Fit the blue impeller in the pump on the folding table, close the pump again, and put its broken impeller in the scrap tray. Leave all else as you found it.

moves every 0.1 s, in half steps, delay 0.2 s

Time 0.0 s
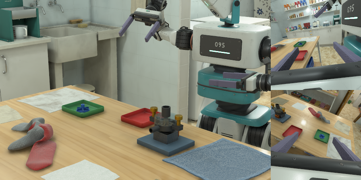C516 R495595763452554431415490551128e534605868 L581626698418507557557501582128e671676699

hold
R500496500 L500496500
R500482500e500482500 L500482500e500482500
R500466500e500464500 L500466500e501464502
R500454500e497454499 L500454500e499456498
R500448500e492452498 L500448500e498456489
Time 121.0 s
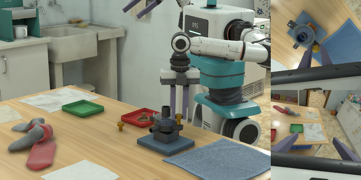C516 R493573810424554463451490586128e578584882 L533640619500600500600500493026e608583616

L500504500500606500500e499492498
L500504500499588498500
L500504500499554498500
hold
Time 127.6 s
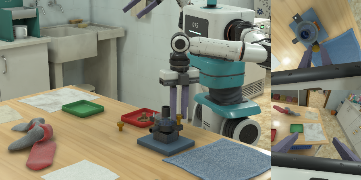C516 R493573810424554463451490586128e578584882 L533641619500600500598500520026e608583616

L500500500500614500500
L500500500500604500500
L500500500500580500500
L500500500500542500500
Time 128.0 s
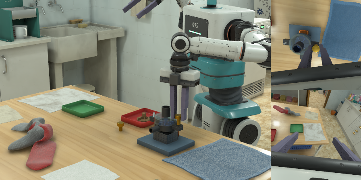C516 R493573810424554463451490586128e578584882 L533641619500600500578500437026e608583616

hold
hold
L500500500500500500510
hold
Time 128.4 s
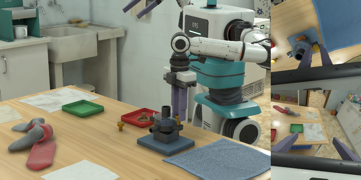C516 R493573810424554463451490586128e578584882 L533641619500600500549500413026e608584616

hold
hold
L500500500500496500500
L500500500500470500500e499492498
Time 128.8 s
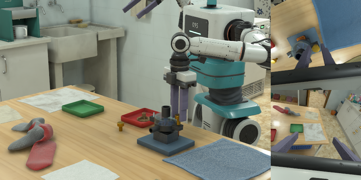C516 R493573810424554463451490586128e578584882 L533641619500600500549500413036e608584616

L500500500500434500500
L499498498500406500500
L500500500500390500500
L500500500500382500500
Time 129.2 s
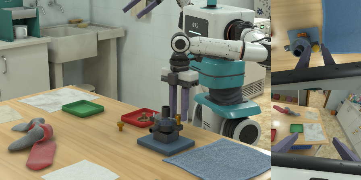C516 R493573810424554463451490586128e578584882 L533641619500600500575500434036e608583616

L500500500500380500500
L500500500500382500500
L500500500500382500500
L500500500500380500500e502494499
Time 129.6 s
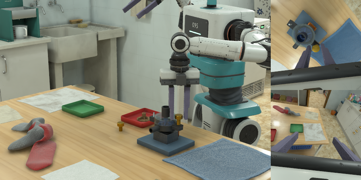C516 R493573810424554463451490586128e578584882 L533641619500600500599500516036e608583616

L500500500500380500500
L500498500498382501500
L500500500500382500500
L500500500500380500500
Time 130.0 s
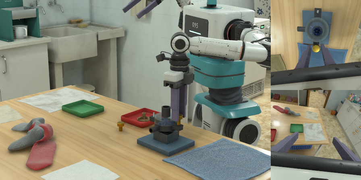C516 R493573810424554463451490586128e578584882 L533640619500600500550500587036e608583616

L500500500500380500500
L500500500500382500500
L500500500500382500500e499494498
L500500500499380498500
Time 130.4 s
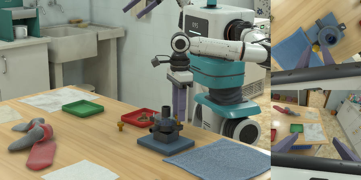C516 R493573810424554463451490586128e578584882 L533640619500600500463500593036e608583616

L500498500499380498500
L500500500500382500500
L500500500498382501500
L500500500498382501500
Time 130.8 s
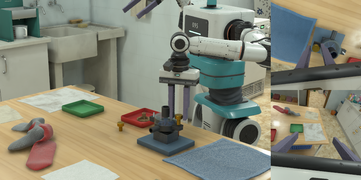C516 R493573810424554463451490586128e578584882 L533640619500600500402500519036e608583616

L500500500500382500500
L500500500500390500500
L500500500500404500484e499492498
L500500500500440500500
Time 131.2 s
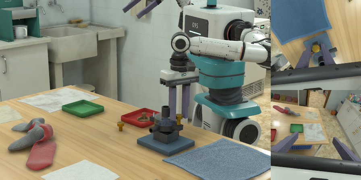C516 R493573810424554463451490586128e578584882 L533640619500600500416500445036e608584616

L500498500500476500500
hold
hold
hold
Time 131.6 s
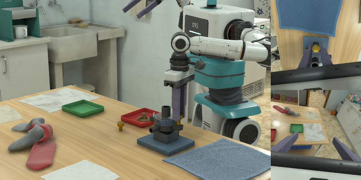C516 R493573810424554463451490586128e578584882 L533640619500600500442500419026e608583616

L500500500500504500492
L500500500500530500500
L500500500500566500500
L500500500500594500500
L500500500500610500500
